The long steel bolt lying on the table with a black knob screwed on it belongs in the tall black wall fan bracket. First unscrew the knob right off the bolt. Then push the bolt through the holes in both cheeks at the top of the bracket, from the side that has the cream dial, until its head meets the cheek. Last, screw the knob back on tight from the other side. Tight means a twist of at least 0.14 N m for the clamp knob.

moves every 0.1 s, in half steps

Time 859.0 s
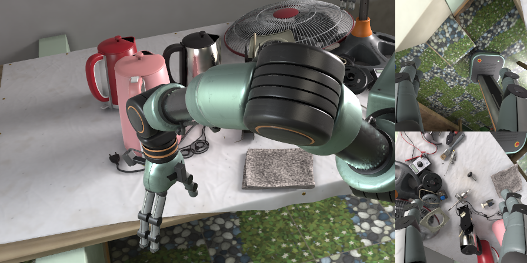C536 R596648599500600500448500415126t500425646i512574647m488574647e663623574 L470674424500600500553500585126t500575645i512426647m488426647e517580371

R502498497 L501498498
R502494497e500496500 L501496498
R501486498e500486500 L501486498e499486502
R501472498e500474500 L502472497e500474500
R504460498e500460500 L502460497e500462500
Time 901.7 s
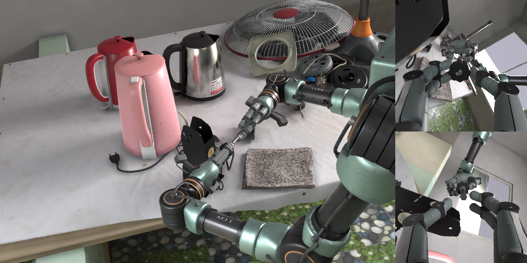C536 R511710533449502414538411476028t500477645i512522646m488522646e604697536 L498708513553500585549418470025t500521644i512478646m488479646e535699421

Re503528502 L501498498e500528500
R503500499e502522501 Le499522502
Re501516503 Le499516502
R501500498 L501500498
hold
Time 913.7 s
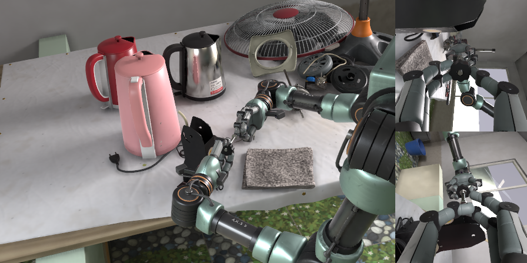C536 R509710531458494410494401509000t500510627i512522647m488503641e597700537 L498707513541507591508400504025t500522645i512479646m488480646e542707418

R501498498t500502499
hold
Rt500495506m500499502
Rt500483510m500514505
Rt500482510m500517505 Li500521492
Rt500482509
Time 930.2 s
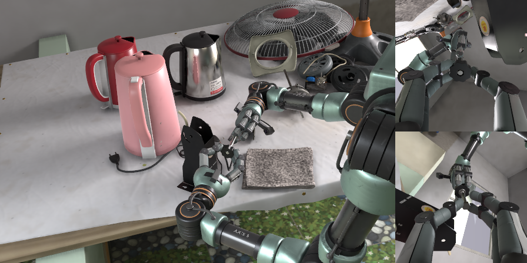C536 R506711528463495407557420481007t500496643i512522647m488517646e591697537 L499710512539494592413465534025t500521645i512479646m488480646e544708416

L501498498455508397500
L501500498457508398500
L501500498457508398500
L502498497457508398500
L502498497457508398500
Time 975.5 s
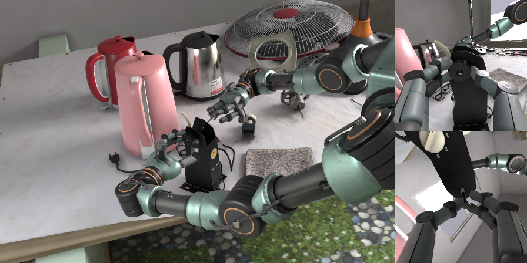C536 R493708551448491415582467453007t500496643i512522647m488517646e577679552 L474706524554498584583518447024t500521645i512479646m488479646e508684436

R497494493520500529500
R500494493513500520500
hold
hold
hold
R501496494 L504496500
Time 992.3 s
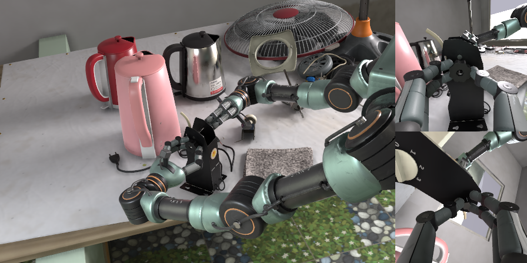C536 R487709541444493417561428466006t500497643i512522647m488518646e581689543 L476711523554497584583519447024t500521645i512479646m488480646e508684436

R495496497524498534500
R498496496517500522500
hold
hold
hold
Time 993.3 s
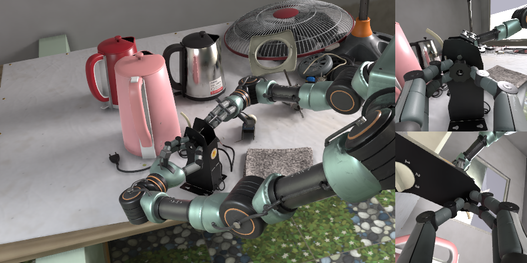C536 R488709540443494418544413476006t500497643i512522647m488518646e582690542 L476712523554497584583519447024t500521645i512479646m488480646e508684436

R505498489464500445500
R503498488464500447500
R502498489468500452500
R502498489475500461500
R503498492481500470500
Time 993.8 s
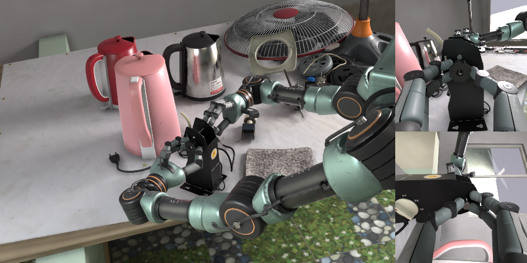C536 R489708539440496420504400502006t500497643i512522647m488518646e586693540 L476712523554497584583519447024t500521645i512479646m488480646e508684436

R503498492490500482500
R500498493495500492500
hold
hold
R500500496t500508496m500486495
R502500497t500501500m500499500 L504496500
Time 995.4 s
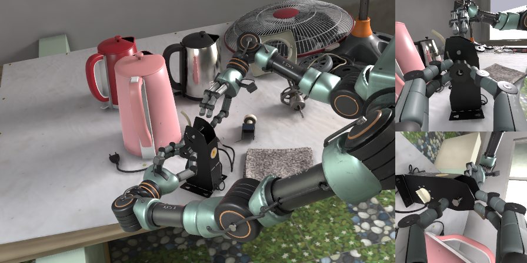C536 R490701541450552430471414457043t500470645i512531647m488529647e584692540 L472712517554497584583518447024t500521645i512479646m488480646e505683433

R488468485541498476500
R490470486540498478500
R490476489533498481500
R494482491523498486500
R498490496512498491500
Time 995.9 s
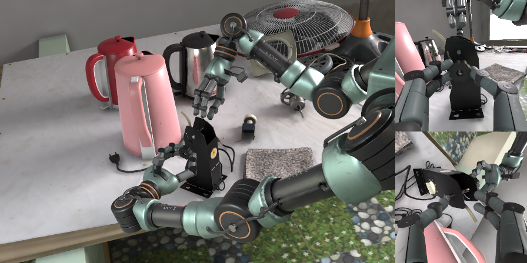C536 R487696539462577449459436435042t500470645i512529647m488529647e571686533 L472712517554497584583518447024t500521645i512479646m488480646e505683433

hold
hold
hold
hold
R501500498
hold
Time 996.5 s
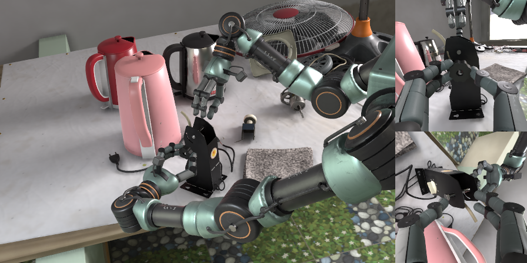C536 R487696539463578449458437434042t500470645i512529647m488529647e570685533 L472712517554497584583518447024t500521645i512479646m488480646e505683433

hold
hold
R501506498504500498500
R500514500508500495500
R498520499511502493500
R497522498514502492500
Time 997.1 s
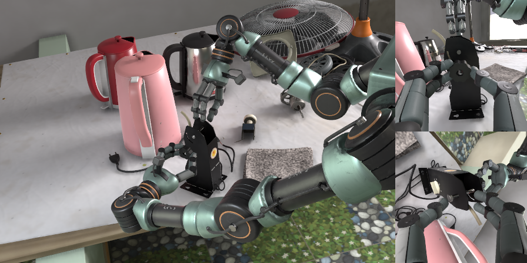C536 R486699540465581453456442431042t500470645i512529647m488529647e569685531 L472712517554497584583518447024t500521645i512479646m488480646e505683433

R498520496511500493500
R499514497509500494500
hold
R503500499
hold
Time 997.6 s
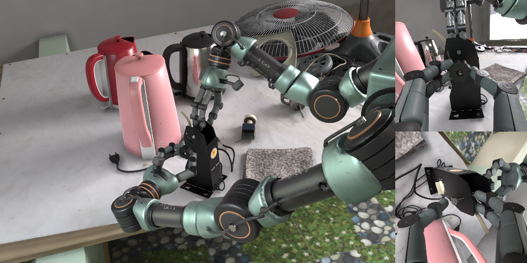C536 R486703539469586459454449428042t500470645i512529647m488529647e567685528 L472712517554497584583518447024t500521645i512479646m488480646e505683433

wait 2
R500496500t500505500i500495500m500495500
hold
R500496500i500495500m500495500
Rt500505500i500495500m500495500
Rt500504500i500495500m500495500
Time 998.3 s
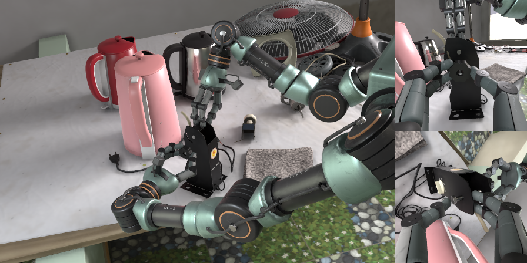C536 R486703539469586459454449428032t500475645i512524647m488524647e567685528 L472712517554497584583518447024t500521645i512479646m488480646e505683433

Rt500504500i500495500m500495500
Rt500505500i500495500m500495500
R501498498t500499500i500495500m500498500
R500498496t500503499i500497499m500497499
Rt500511496i500492497m500491497
R499498497t500521491i500486494m500485494
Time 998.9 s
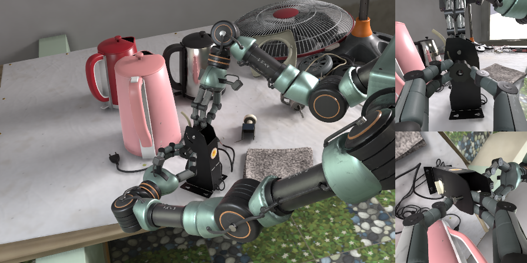C536 R485702539469586459454449428026t500477646i512519647m488520647e567685527 L472712517554497584583518447024t500521645i512479646m488480646e505683433

R499498497t500526488i500482492m500482492
R499498494t500523490m500482493
Rt500520491i500483493m500483493
Rt500514495i500484494m500484494
R501498498i500484494m500484494
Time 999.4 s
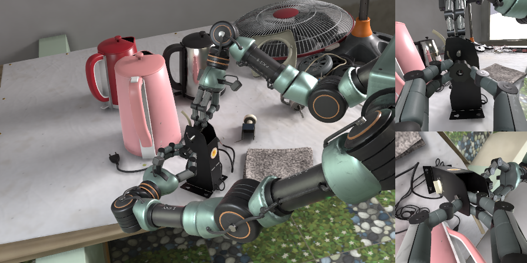C536 R485702538469586459453449428002t500493639i512512644m488512644e567685527 L472712517554497584583519447024t500521645i512479646m488480646e505683433

Ri500483493
R502500497i500482493m500483493
R502502497t500511496i500483492m500483492
R500502496i500483492
hold
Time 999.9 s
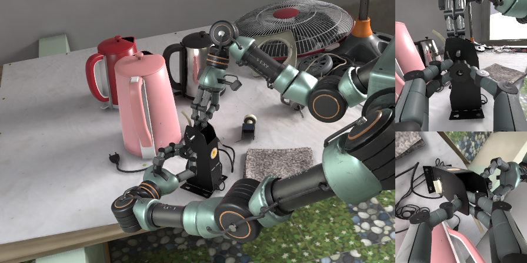C536 R485702538469586460453449428002t500492641i512511645m488511645e566684527 L472712517554497584583519447024t500521645i512479646m488480646e505683433

hold
hold
hold
Ri500482491m500483491
Rt500510496
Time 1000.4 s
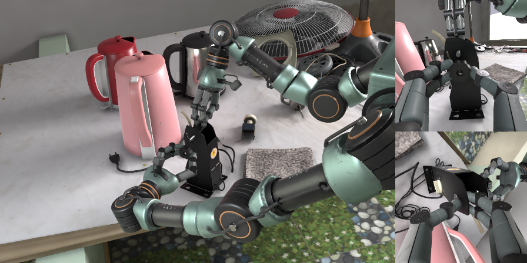C536 R485702538469586460453449427002t500493641i512511645m488511645e566684527 L472712517554497584583519447024t500521645i512479646m488480646e505683433

hold
hold
Rm500482491
hold
Rt500510497
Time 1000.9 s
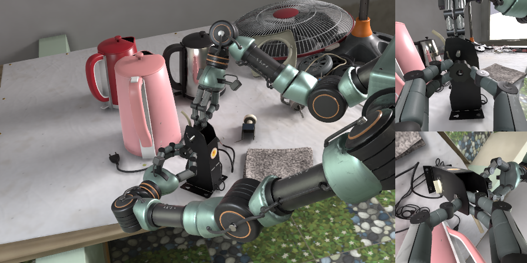C536 R485702538469586460453450427002t500493641i512511645m488511645e566684527 L472712517554497584583519447024t500521645i512479646m488480646e505683433

hold
Rt500509497
Ri500481490
Rm500482490
hold
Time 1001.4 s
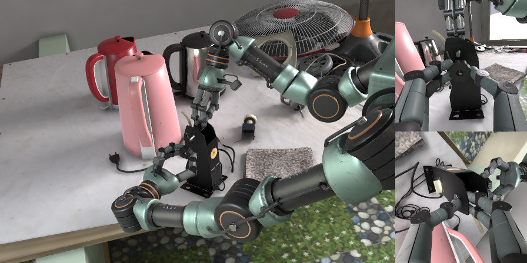C536 R485702538469586460453450427002t500493641i512511646m488511646e566684527 L472712517554497584583519447024t500521645i512479646m488480646e505683433

hold
hold
Rm500481490
Rt500508497
hold
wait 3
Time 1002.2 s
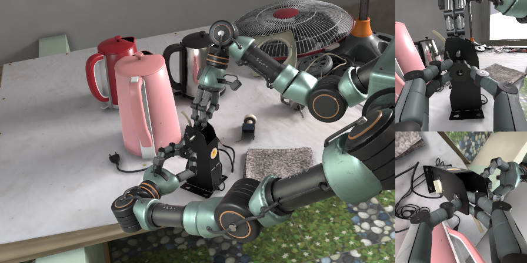C536 R485702538469586460453450427002t500492641i512511646m488511645e566684527 L472712517554497584583519447024t500521645i512479646m488480646e505683433

hold
Rt500508498
Ri500481490
Ri500481489
hold
hold
hold
Rt500508498
Ri500480489m500481489
hold
hold
Rt500507498
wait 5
Ri500480488
hold
hold
hold
hold
Rm500480488
hold
hold
hold
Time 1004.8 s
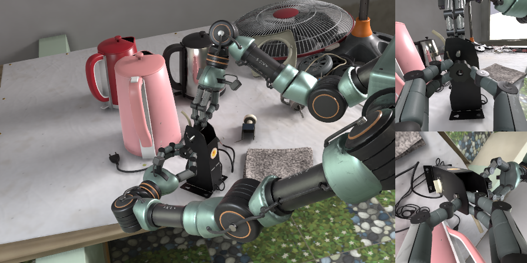C536 R485702538469586460453450427002t500492642i512511645m488510645e566684527 L472712517554497584583519447024t500521645i512479646m488480646e505683433

hold
hold
Ri500479488 Lt500471486i500524491
hold
hold
hold
hold
hold
hold
Ri500479487m500480488
hold
hold
hold
hold
hold
hold
hold
hold
hold
Rm500479487
hold
hold
hold
hold
hold
Ri500478486
hold
hold
hold
hold
hold
hold
hold
hold
hold
hold
hold
hold
hold
hold
hold
Rt500508498
hold
hold
hold
hold
hold
hold
hold
hold
hold
hold
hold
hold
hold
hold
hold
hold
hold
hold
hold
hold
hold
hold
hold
Rm500479487
hold
hold
Ri500479487
hold
hold
hold
hold
hold
hold
hold
hold
hold
hold
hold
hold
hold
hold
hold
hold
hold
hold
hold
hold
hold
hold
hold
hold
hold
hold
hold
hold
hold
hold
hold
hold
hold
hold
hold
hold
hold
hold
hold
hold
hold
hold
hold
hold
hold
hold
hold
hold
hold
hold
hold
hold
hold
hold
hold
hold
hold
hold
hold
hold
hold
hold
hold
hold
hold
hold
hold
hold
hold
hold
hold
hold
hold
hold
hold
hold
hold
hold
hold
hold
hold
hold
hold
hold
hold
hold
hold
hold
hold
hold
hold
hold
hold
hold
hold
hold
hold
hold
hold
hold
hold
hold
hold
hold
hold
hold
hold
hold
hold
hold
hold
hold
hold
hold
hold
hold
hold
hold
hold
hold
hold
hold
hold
Li500525490
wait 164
L503492499500502500500
L503486502
L504480505500502500500
L506478506500502500500
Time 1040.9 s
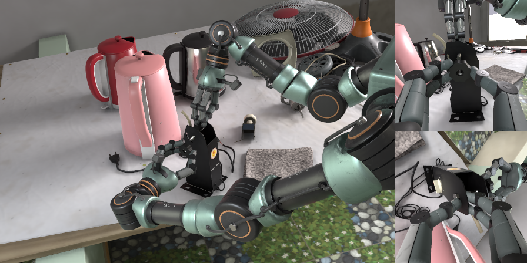C536 R485702538469586460453450427002t500492642i512511645m488510645e566684526 L472710518555497583582518446024t500521645i512479646m488480646e505683433

L507478507
L507482507500502500500
L506488506
L505494503
L505498503
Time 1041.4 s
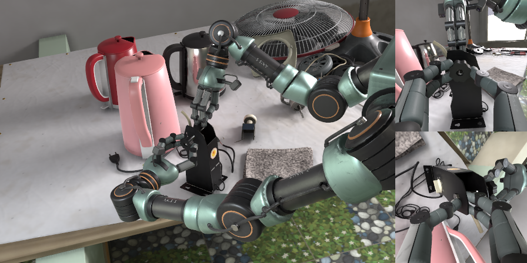C536 R485702538469586460453450427002t500492642i512511645m488510645e566684526 L473706519556497583582518445024t500521645i512479646m488480646e507684434

L505498503
hold
L505498503
hold
hold
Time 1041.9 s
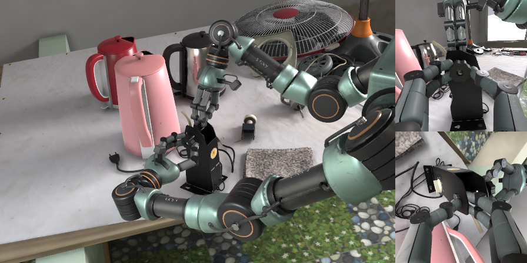C536 R485702538469586460453450427002t500492642i512511645m488510645e566684526 L474706520556497583582518445024t500521645i512479646m488480646e507684434

L503496499
hold
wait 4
L503498502
hold
hold
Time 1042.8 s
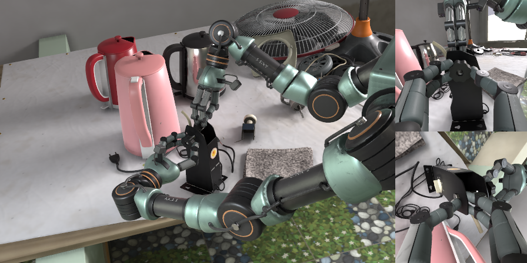C536 R485702538469587460453450427002t500492642i512511645m488510645e566684526 L474706521556497583582518445024t500521645i512479646m488480646e507684434

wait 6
L505498503
L507498504
hold
hold
hold
L503498502
hold
L503498499
L501496498
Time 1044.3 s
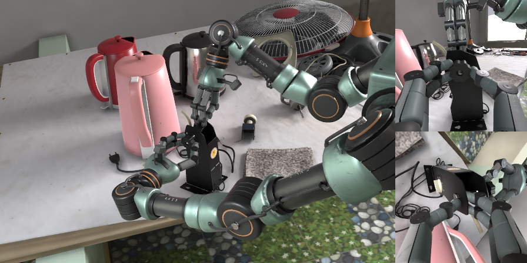C536 R485702538469587460453450427002t500492642i512511645m488510645e566684527 L474706521556497583582518445024t500520645i512479646m488479646e507683435

L503494499
L505496503
hold
L505498503
hold
L506498501
L506498499
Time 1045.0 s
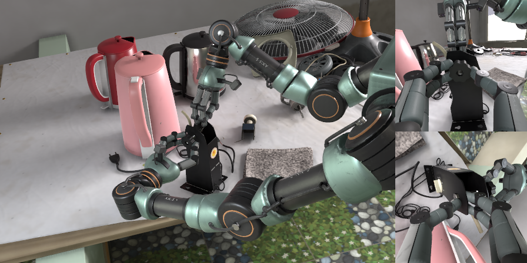C536 R485702538469587460453450427002t500492642i512510645m488510645e566684527 L474706521556497583582518445024t500520645i512479646m488479646e507684434

L506498499
L506500499
L504502498
L504502500
L505498503
hold
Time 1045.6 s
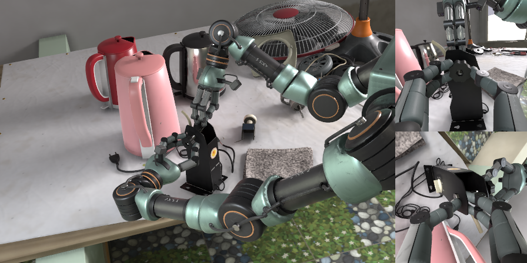C536 R485702538469587460453450427002t500492642i512510645m488510645e566684527 L474706521556497583582518445024t500520645i512479646m488479646e507684434

L505498503
L504496505
L502498504
L502498501
L502498501
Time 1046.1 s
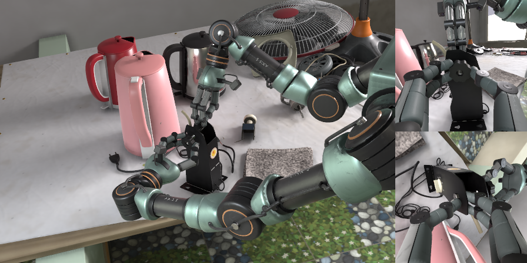C536 R485702538469587460453450427002t500491642i512511645m488510645e566684527 L474707521556497583582518445024t500520645i512479646m488479646e507683435

L500498500
L500496500
L502496504
hold
L505498503
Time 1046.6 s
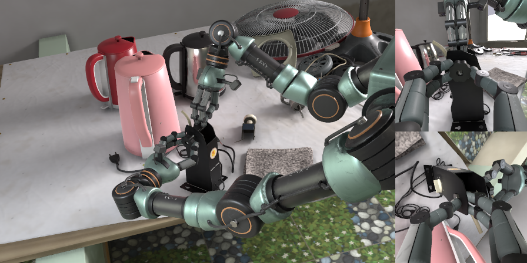C536 R485702538469586460453450427002t500491642i512511645m488510645e566684526 L474706521556497583581518445024t500521645i512479646m488480646e506682435

L505498503
L507498504
L507496504
L507496504
L507496504
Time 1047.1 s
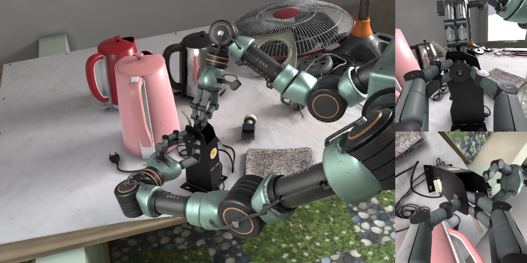C536 R485702538469586460453450427002t500491642i512511645m488510645e566684526 L475706523556497583582518445024t500521645i512479646m488480646e507683436

L505498503
L505498503
L504496505t500472487i500526489
L506496506
L509498505499502502500
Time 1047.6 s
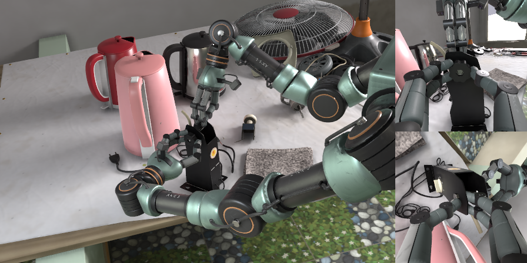C536 R485702539469587460453450427002t500491642i512510645m488510645e566684527 L475706524557498582581518445024t500521645i512479646m488480646e508683436

Ri500479487 L509498505
L507498507500504500500
L507498504
R500506493496500502500
hold
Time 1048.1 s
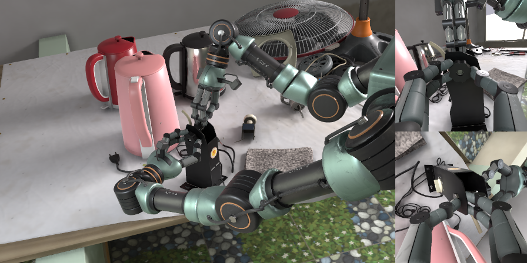C536 R485701539469587461453450427002t500491642i512510645m488509645e566684527 L475706524558498581580518443024t500521645i512479646m488480646e506681437

R503498499500500500500 L503498499
hold
Rt500509497
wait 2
L504498498
hold
